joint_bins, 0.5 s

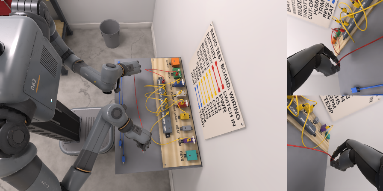R joints 14 44 -52 127 -20 -109 61, 457 -237 105, 5 -53 -85, 94 -27 22, 0, tips 18 36 124, 25 58 125, 6 45 63, -14 43 56. L joints -5 10 -42 118 -49 -96 33, 432 176 78, 0 53 -85, -97 -19 -12, 0, tips 19 -35 123, 24 -57 125, 6 -45 63, -14 -43 56. Torso joints 715. Base. Camera 418 -299 850, 7 38 -92, 100 -7 5

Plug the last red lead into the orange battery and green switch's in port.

166 71 143 98 145 118 149 0 127 132 126 128 125 127 128 128 129 128 128 128 163 135 170 146 205 117 129 1 128 128 128 128 128 128 128 128 128 128 128 128 129 128 128 128
